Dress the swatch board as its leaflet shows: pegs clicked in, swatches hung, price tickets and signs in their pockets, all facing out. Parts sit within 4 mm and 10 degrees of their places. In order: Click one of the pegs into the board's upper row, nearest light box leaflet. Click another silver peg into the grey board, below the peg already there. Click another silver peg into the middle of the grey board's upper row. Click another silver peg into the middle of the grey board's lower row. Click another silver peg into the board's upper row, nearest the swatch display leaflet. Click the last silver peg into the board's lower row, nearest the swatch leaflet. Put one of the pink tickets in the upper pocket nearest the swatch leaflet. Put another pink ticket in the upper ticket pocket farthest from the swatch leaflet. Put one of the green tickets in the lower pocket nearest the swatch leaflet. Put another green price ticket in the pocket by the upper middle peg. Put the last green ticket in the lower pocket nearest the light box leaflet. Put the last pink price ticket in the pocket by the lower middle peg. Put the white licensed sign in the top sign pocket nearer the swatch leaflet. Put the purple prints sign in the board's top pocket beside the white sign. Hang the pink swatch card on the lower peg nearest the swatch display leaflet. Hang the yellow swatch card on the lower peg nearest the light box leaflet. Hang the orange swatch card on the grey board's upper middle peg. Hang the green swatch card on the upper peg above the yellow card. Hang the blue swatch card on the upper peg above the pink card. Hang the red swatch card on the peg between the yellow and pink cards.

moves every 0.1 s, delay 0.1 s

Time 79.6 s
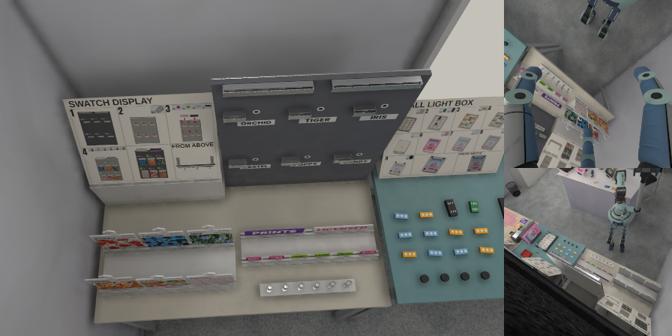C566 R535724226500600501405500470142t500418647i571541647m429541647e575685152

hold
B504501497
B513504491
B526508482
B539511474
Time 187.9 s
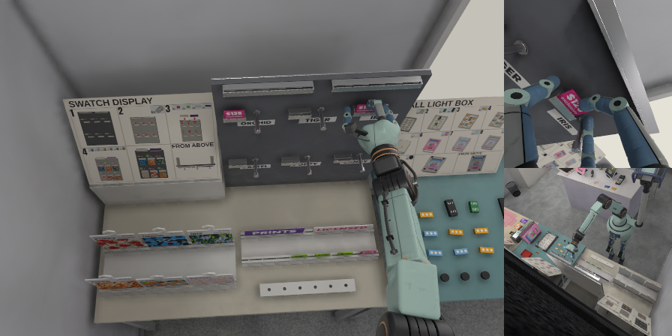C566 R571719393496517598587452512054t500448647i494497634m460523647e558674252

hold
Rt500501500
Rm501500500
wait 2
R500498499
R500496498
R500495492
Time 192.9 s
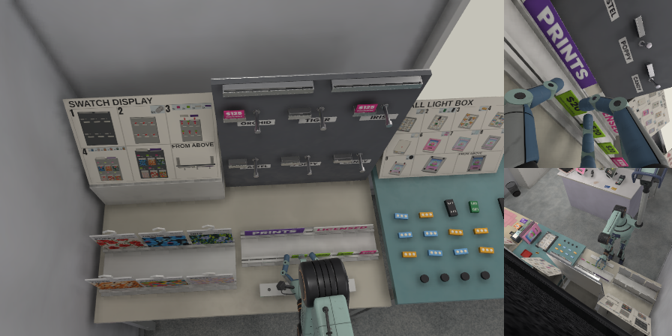C566 R538843329496517598586450512050t500451646i494497634m463522647e538748290

hold
Rt500511500m508495500
hold
Rt500510500
hold
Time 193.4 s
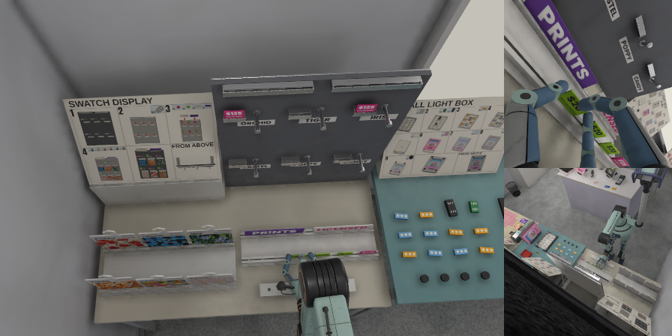C566 R538843329496517598586450513039t500461647i494497634m469518647e538748290

Rm502499500
Rt500502500m503498500
Rt500503500m504497500
Rt500504500
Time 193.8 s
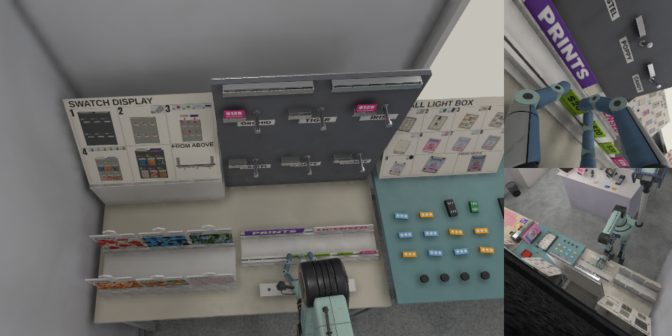C566 R538843329496517598586450513037t500462647i494497634m470518647e538748290

Rt500505500m504496499
Rt500505499m504495498
hold
hold
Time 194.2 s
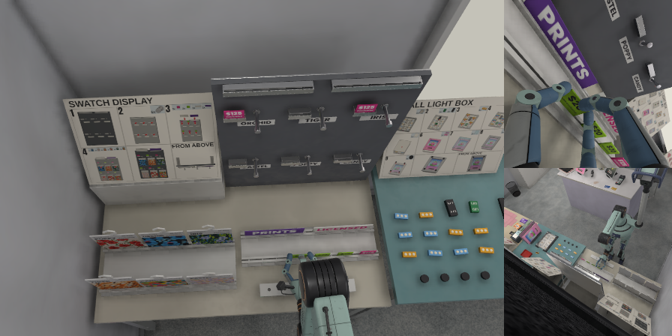C566 R538843329496517598586450513036t500463647i494497634m471518647e538748290

R500493500
R500485500
R499476501
R497468502
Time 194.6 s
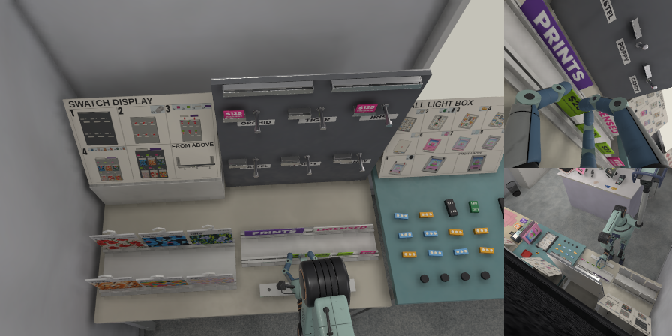C566 R538837329496517598586450513036t500463647i494497634m471518647e538742290

R492459505500500501500
R487455509
R481455513500500501500
R476457516
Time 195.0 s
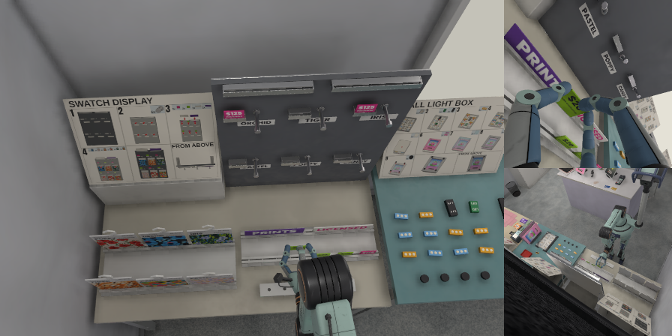C566 R532818332495518598587452513036t500463647i494497634m471518647e533721285

R473462519500500501500
R470466521
R468468523500500501500
R467470525500500502500
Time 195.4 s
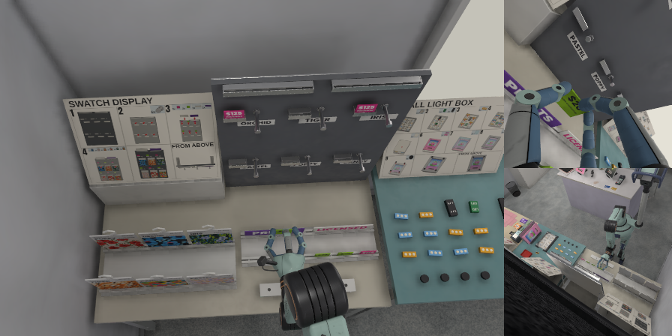C566 R519802342495518598587453513036t500463647i494497634m471518647e526704276

R466472527
R466474528499500501500
R466476530499500502500
R468479532
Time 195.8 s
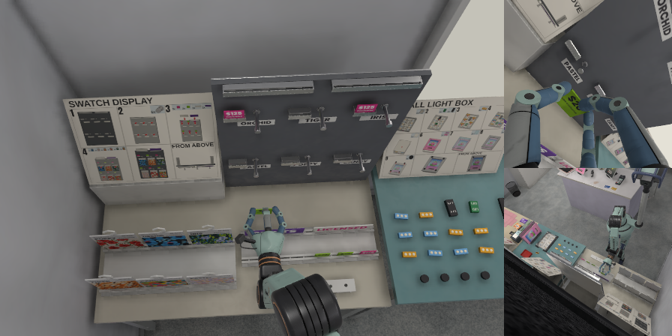C566 R504790354495518598588455513036t500463647i494497634m471518647e520696269

R470481537500500501500
R473484540
R477489544499499501500
R483495544499499502500
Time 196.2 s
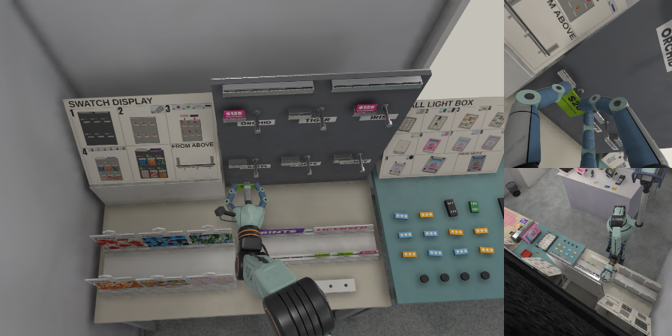C566 R492783372494518598589456513036t500463647i494497634m471518647e518698269

R490499541
R495502533
R498503524
R500503517
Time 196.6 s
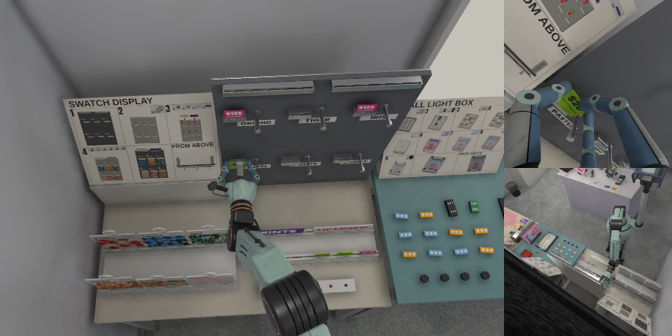C566 R488783387494519598590458513036t500463647i494497634m471518647e517706274

R501502509
hold
hold
hold
hold
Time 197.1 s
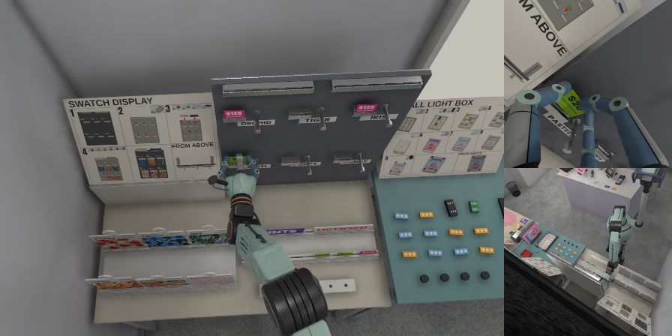C566 R489783389494518598590458514036t500463647i494497634m471518647e517708275

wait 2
R500501499501500501500
R500503499502501503500
R501504500502501503500
R500504500
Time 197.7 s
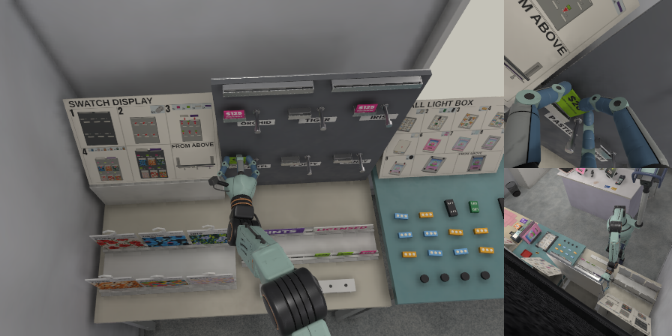C566 R489784389494516598591460512036t500463647i494497634m471518647e517709275

R500503500
R500502500
R501502500
R501502500
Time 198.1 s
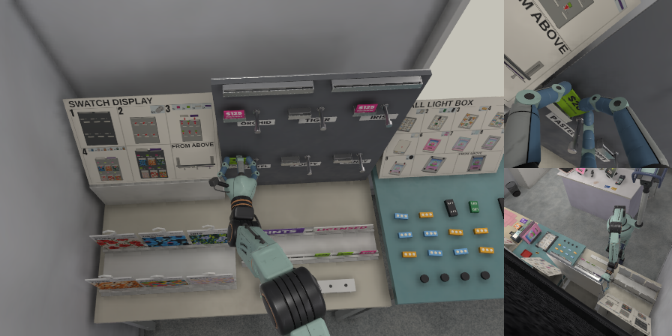C566 R489785389494516599591460512036t500463647i494497634m471518647e517710276

R501502500
R502501500
R501501500500501499500
R500502500500500498500
